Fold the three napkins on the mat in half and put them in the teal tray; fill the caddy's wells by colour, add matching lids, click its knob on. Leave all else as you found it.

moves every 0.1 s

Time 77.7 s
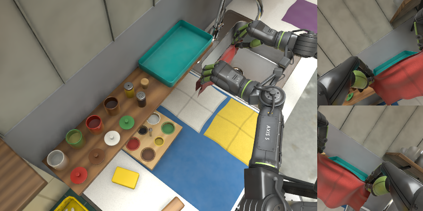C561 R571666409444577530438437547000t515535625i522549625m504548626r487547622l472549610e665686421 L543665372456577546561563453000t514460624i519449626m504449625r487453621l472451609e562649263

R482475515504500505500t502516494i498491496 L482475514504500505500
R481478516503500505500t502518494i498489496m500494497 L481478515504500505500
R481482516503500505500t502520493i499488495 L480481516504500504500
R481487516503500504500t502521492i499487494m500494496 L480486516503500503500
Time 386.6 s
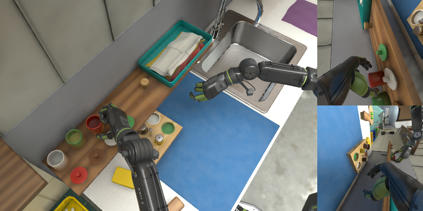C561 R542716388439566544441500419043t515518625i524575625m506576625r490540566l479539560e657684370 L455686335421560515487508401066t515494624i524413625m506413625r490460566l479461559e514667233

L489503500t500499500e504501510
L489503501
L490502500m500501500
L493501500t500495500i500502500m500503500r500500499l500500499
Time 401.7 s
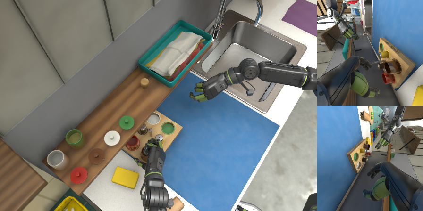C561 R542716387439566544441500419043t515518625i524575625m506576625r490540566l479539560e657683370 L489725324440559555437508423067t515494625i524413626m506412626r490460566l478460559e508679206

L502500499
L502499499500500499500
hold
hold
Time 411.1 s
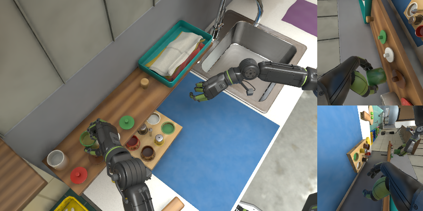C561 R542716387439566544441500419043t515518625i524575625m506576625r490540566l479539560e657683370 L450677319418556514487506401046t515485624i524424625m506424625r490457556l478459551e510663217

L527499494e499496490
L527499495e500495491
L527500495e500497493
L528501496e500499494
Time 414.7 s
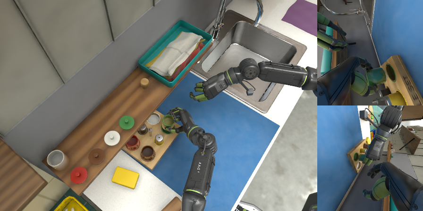C561 R542716388439566544441500419043t515518625i524575625m506576625r490540566l479539560e657683370 L514735360420556522477506403046t515485624i524425625m506424625r490457556l478459551e526691254

L500508498
L500507498
L500505499
L501502499
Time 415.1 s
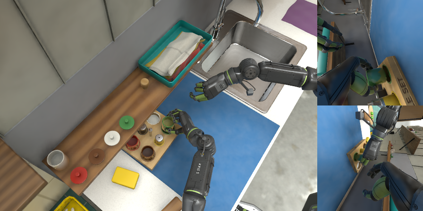C561 R542716388439566544441500419043t515518625i524575625m506576625r490540566l479539560e657683370 L514740360420556523477506403046t515485624i524425625m506424625r490457556l478459551e527694254

hold
L500499498
L500499498
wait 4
L499498498
hold
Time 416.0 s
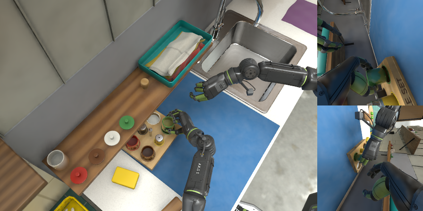C561 R542716388439566544441500419043t515518625i524575625m506576625r490540566l479539560e657683370 L514740360420556523477506403046t515485624i524425625m506424625r490457556l478459551e527694254

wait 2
L501499498
L502499498
L502500498
L502501498
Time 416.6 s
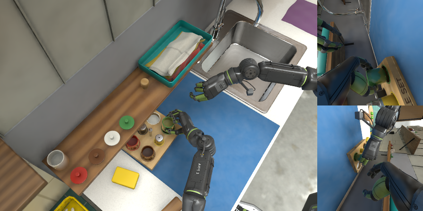C561 R542716388439566544441500419043t515518625i524575625m506576625r490540566l479539560e657683370 L514740360420556523477506403046t515485624i524425625m506424625r490457556l478459551e527694254

L501502498
L500503498
L500503498
L501504498
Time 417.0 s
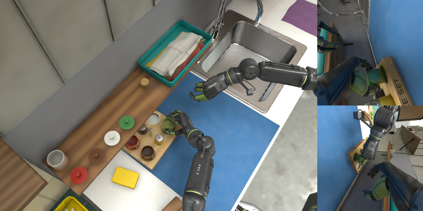C561 R542716388439566544441500419043t515518625i524575625m506576625r490540566l479539560e657683370 L514742360420556522477506403046t515485624i524425625m506424625r490457556l478459551e527695254

L501503499
L500502499
hold
hold
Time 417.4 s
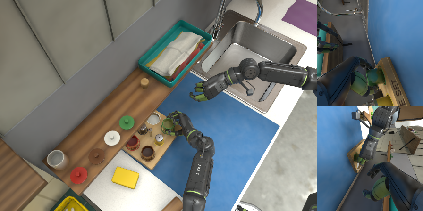C561 R542716388439566544441500419043t515518625i524575625m506576625r490540566l479539560e657683370 L514744360420556523477506403046t515485624i524425625m506424625r490457556l478459551e527697254

hold
L501499498
L501501498
L501502498
L500503498
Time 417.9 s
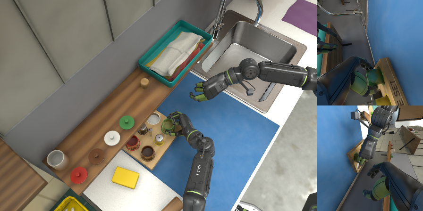C561 R542716388439566544441500419043t515518625i524575625m506576625r490540566l479539560e657683370 L514745360420556523477506403046t515485624i524425625m506424625r490457556l478459551e528697254

L500503498
L500503499
L500502499
L501501498
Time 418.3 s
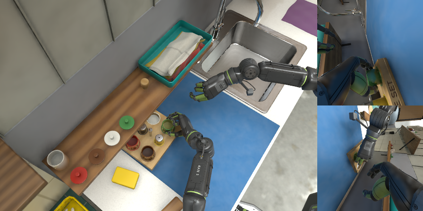C561 R542716388439566544441500419043t515518625i524575625m506576625r490540566l479539560e657683370 L514747360420556523477506403046t515485624i524425625m506424625r490457556l478459551e528698254

L501500498
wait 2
Lt500491499i500505499m500505499
Lt501500500i500501500m500501500
Lt500502500i500498500m500498500
Lt500504500i500496500m500496500
Lt500509500i500488500m500488500r500501502l500501501
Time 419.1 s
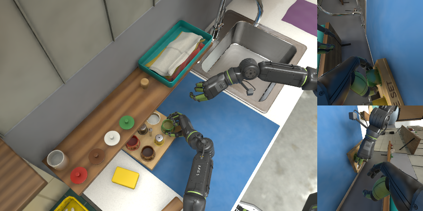C561 R542716388439566544441500419043t515518625i524575625m506576625r490540566l479539560e657683370 L514747360420556523477506403051t514488624i524422625m506422626r490457556l478459551e528699254

Lt501508500r501503503l501503503
Lt501504500m500494500r500501505l501502505
Li500499500r500501504
Lt500499500l500500502
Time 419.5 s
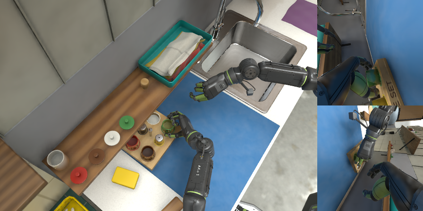C561 R542716388439566544441500419043t515518625i524575625m506576625r490540566l479539560e657683370 L514747360420556523477506403068t515495624i524412626m506412626r490459561l479461555e528699254

L500496498r500500502l500500502
L500493498r500500502
L500491498r500500502
L501488498r500500502l500500502e499491502
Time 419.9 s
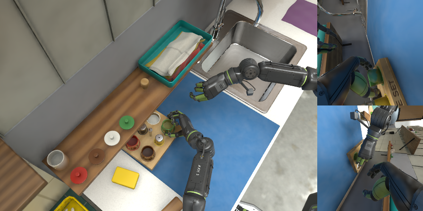C561 R542716388439566544441500419043t515518625i524575625m506576625r490540566l479539560e657683370 L514745360420556523477506403067t515494624i524413626m506412626r490459563l478461557e527697254

L503484496r500500502e497487500
L505481494r500500502
L505478492l501500501
L504481493
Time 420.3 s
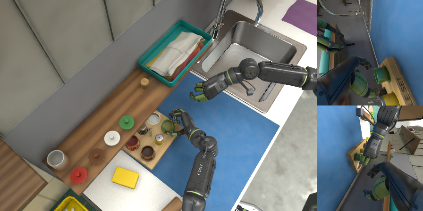C561 R542716388439566544441500419043t515518625i524575625m506576625r490540566l479539560e657683370 L516737358420556523477506403067t515494624i524413626m506412626r490459565l478461559e525692253

L502490496
hold
hold
hold
